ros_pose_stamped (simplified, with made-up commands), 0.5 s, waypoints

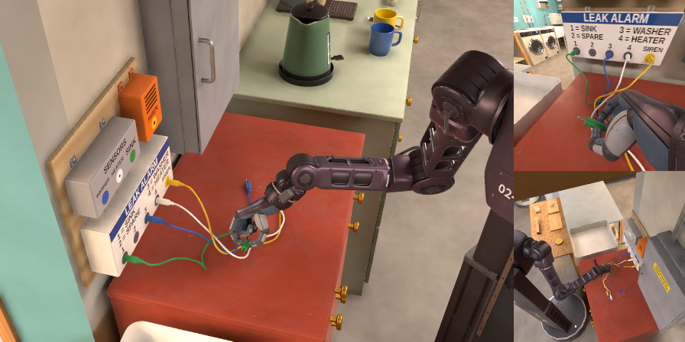R 316 -430 52, 48 37 -80, 50 -86 -9, 1, tips 14 28 91, 16 47 92, 6 37 57, -8 34 51, -18 34 46. Base. Camera 840 211 991, -49 -57 -66, -76 65 0
pose: {position: {x: 0.3164, y: -0.4303, z: 0.0521}, orientation: {x: -0.919, y: -0.230, z: -0.294, w: 0.125}}
gripper: {position: 0.0015}
thumb: {thumb_x: 0.0143, thumb_y: 0.0278, thumb_z: 0.0906}
index: {index_x: 0.0157, index_y: 0.0467, index_z: 0.0916}
middle: {middle_x: 0.0057, middle_y: 0.0371, middle_z: 0.0566}
ring: {ring_x: -0.0078, ring_y: 0.0336, ring_z: 0.0508}
little: {little_x: -0.0176, little_y: 0.0335, little_z: 0.0457}
base: {forward: 0.0000, left: 0.0000, turn_left: 0.000}

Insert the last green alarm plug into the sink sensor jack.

pose: {position: {x: 0.3163, y: -0.4216, z: 0.0868}, orientation: {x: -0.913, y: -0.062, z: -0.344, w: 0.210}}
gripper: {position: 0.0000}
thumb: {thumb_x: 0.0167, thumb_y: 0.0457, thumb_z: 0.0803}
index: {index_x: 0.0189, index_y: 0.0308, index_z: 0.0803}
middle: {middle_x: 0.0057, middle_y: 0.0371, middle_z: 0.0540}
ring: {ring_x: -0.0086, ring_y: 0.0340, ring_z: 0.0482}
little: {little_x: -0.0178, little_y: 0.0345, little_z: 0.0435}
